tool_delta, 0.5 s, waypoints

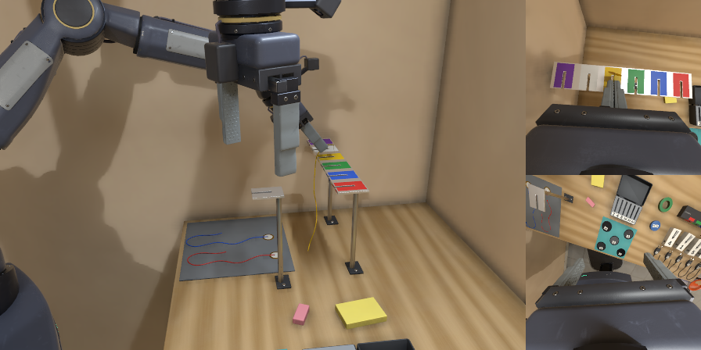R -14 158 449, 0 100 0, 50 0 -86, 110. L 109 301 851, 60 80 6, 9 0 -100, 0. Base. Camera 1331, -2 39 92, 100 4 0

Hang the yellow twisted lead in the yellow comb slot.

R499499500500500500500 L492498511500499500502 B500500500
